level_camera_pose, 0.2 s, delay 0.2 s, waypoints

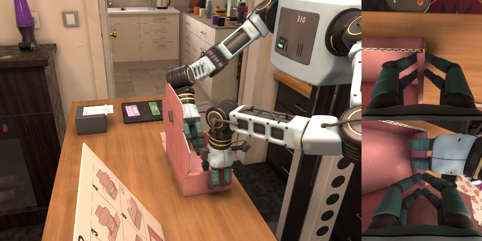R 40 454 704, 17 76 -63, 21 -65 -73, 0, tips 18 -6 132, 19 7 132, -19 7 132, -19 -7 132. L 105 536 668, -2 100 5, 25 5 -97, 3, tips 18 10 128, 19 -8 128, -19 -9 127, -19 10 128. Base. Camera 570, 1 45 89, 100 -1 0
R510613426517576437521435427000t500500500i500500500m500500500r500500500 L526634417498600505525505403003t500500500i500500500m500500500r500500500 B500500500

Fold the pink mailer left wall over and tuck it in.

R511621412518570431518429432001t500505498i500494497m500493497r500507498 L526635417499600506525506403000t500482490i500527483m500527483r500468478 B501500500
